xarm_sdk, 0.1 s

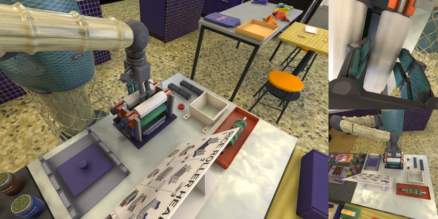R 597 -39 992, 0 0 -100, -98 21 0, 55. Base. Camera 914 -418 1432, -32 60 -73, 86 51 5
arm.set_servo_cartesian([596.7, -38.8, 992.1, 179.9, -0.2, -102.4])
arm.set_gripper_position(418)
base.move(0.0, 0.0, 0.0)

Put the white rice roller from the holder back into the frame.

arm.set_servo_cartesian([596.8, -39.0, 992.1, 179.9, -0.2, -102.0])
arm.set_gripper_position(457)
